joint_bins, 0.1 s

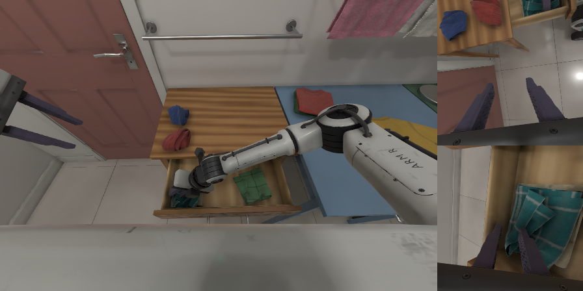R joints 72 7 -116 99 56 -33 -73, 302 160 752, -2 58 -82, 3 -82 -58, 32. L joints 68 94 -56 118 100 -82 -65, 392 403 1012, 26 -17 -95, -97 -3 -26, 60. Torso joints 367. Base. Head 0 56. Camera 141 0 1324, 56 0 -83, 0 -100 0

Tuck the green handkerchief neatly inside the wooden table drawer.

129 128 129 129 129 127 128 64 128 128 128 128 128 128 128 120 128 128 128 128 128 128
